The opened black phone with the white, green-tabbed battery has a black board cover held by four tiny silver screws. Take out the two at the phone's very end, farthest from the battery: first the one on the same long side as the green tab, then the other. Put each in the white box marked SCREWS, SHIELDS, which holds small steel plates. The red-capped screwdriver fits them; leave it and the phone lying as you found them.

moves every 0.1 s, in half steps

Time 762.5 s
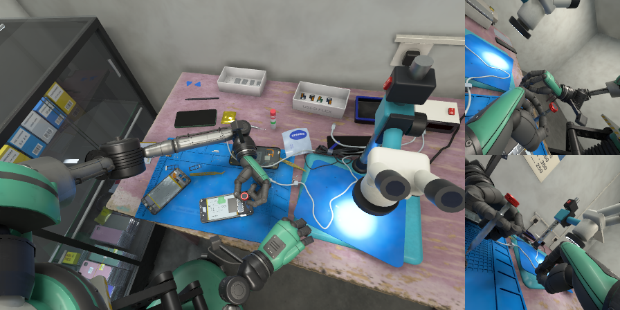C557 R517660292549579537555439556000t513540623i521548625m504550625r488551622l472553609e479638174 L486651304455514412411498546000t518462606i519446607m507455563r490457556l478459551e413622329

L503500498
hold
L500500500
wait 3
Ri501502500 L502500499
hold
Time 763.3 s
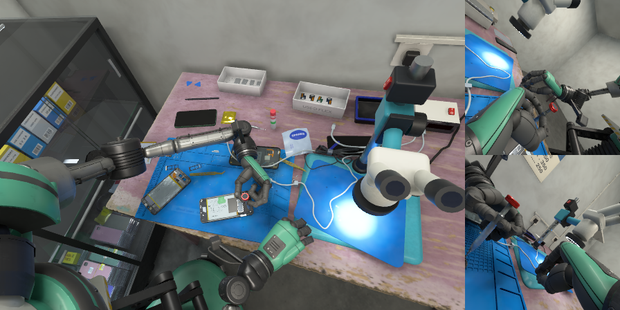C557 R517659292549579537555439556000t513540623i521548625m504550625r488551622l472553609e479638174 L486652304455514412411498545000t518462606i519446607m507455563r490457556l478459551e413622329

L502502499
Ri500503500
Ri500503500 L499502498
Ri500503500
L500502500
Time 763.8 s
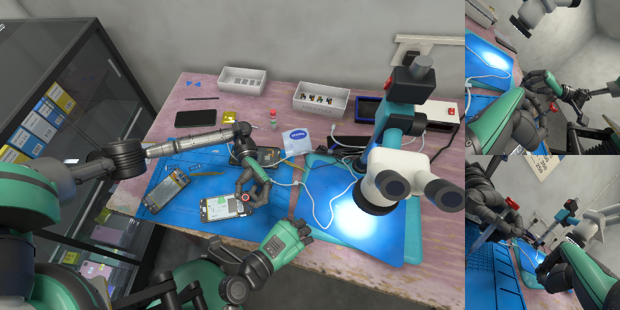C557 R517659292549579537555439556000t513540623i521548625m504550625r488551622l472553609e479638174 L486652303455514412411498546000t518462606i519446607m507455563r490457556l478459551e413622329

L500504500
L499504498
L497506500
hold
hold
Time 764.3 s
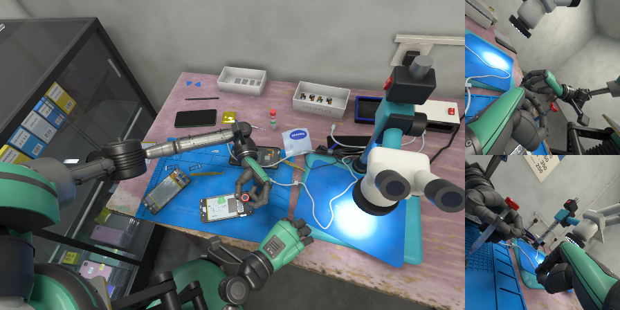C557 R517659292549579537555439556000t513540623i521548625m504550625r488551622l472553609e479638174 L486652303455514412411499546000t519462606i519446607m507455563r490457556l478459551e414622328

L500502500e497496507
L500498500
L498496501
L497494500
hold
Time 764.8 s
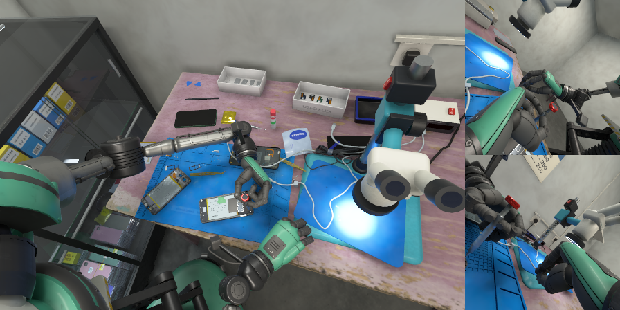C557 R517660292549579537555439556000t513540623i521548625m504550625r488551622l472553609e479638174 L486652303455514412411498546000t518462606i519446607m507455563r490457556l478459551e413622330

Ri500502500
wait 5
Ri501503500
Ri501503500 L502500499
L502502499
Ri500503500
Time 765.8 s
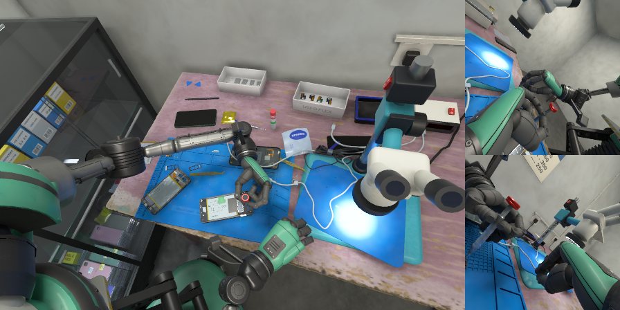C557 R517660292549579537555439556000t513540623i522548625m504550625r488551622l472553609e479638174 L486652303455514412411498546000t518462606i519446607m507455563r490457556l478459551e413622330

L500502500
hold
L500502500
L500504500
L500504500
L498506501
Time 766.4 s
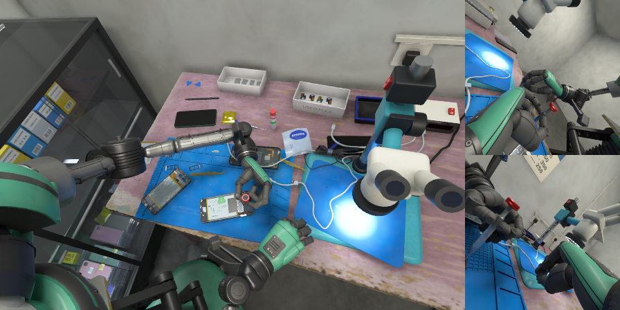C557 R517659292549579537555439556000t513540623i521548625m504550625r488551622l472553609e479638174 L486652303455514412411498545000t519462606i519446607m507455563r490457556l478459551e413622329

hold
hold
L500504500500492500500
L500504500500484500500
L497506500500478503500
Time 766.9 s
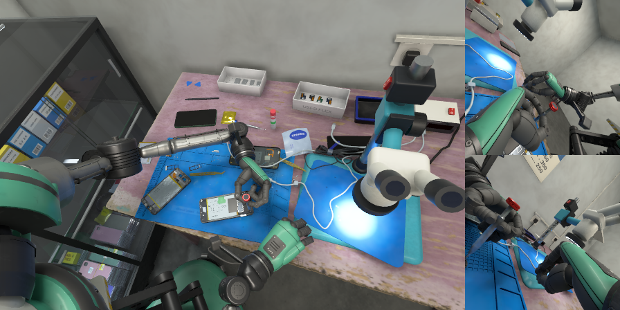C557 R517660292549579537555439556000t513540623i521548625m504550625r488551622l472553609e479638174 L487652303462514409408499538000t519462606i519446607m507455563r490457556l478459551e410622330

L497504500498472501500
L497504502500470500500
L497504502500470500500
L498504501498470501500
Ri500502500 L499504498498470501500
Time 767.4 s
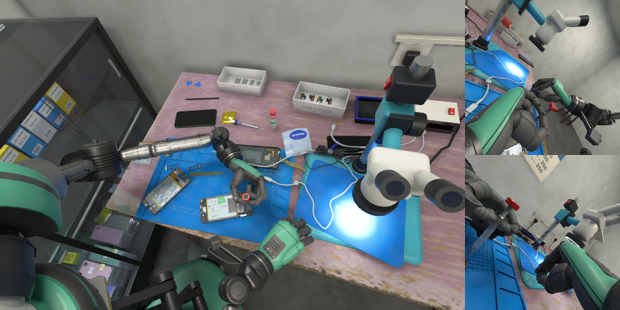C557 R517659292549579537555439556000t513540623i521548625m504550625r488551622l472553609e479638174 L487653303488514402401498512000t519462606i519446607m507455563r490457556l478459551e395624330

L497504500500470500500
L497504500500468500500
L497504500498468501500e447494493
L497504500498470501500
L498504501500470500500
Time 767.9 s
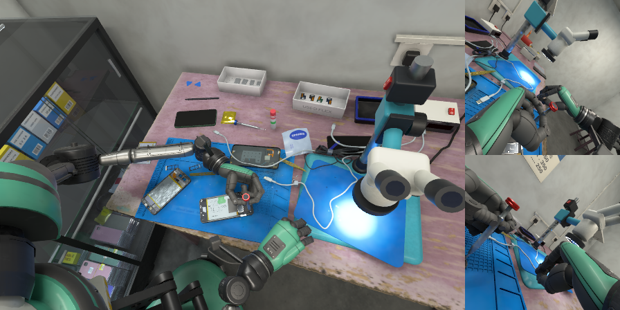C557 R517659292549579537555439556000t513540623i521548625m504550625r488551622l472553609e479638174 L488653303516514402401498484000t519462606i519446607m507455563r490457556l478459551e381623328

L499504498500470500500
L499504498500470500500
L499504498499470498500
Ri501503500 L497504500497470500500
Ri501503500 L497504500498470501500
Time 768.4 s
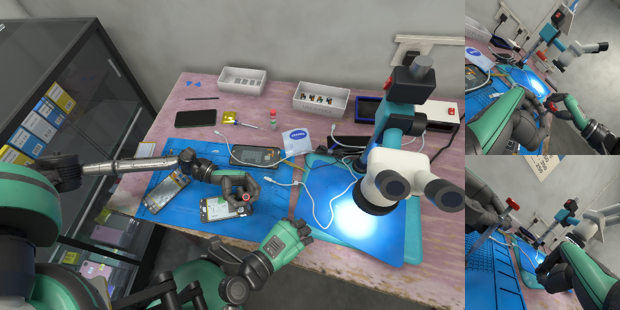C557 R517659292549579537555439556000t513540623i521548625m504550625r488551622l472553609e479638174 L489653304539514409408498460000t519462606i519446607m507455563r490457556l478459551e369623322

Ri501503500 L499504498500470500500
Ri500503500 L499504498499468498500
Ri500503500 L499504498499468498500
L499504498498470501500
L497504500498470501500
